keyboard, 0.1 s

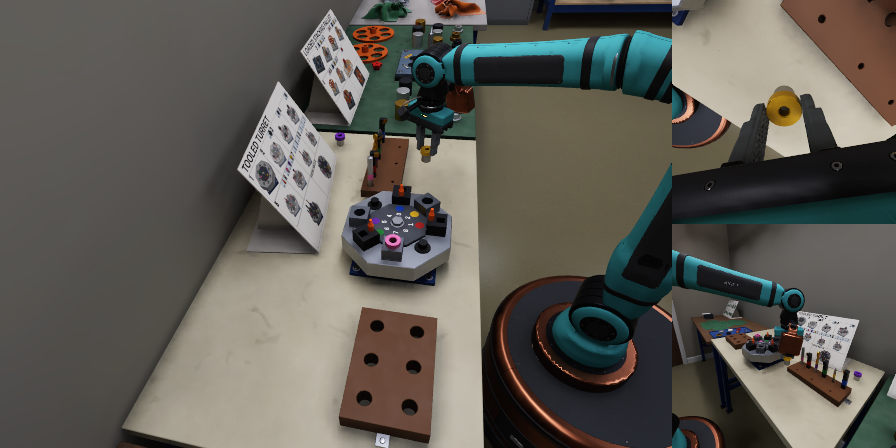R 198 633 936, 0 100 1, -68 0 74, 33. Camera 1573, -5 69 72, 100 7 0

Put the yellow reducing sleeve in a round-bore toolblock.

> a3 r6 s28 q5 x11
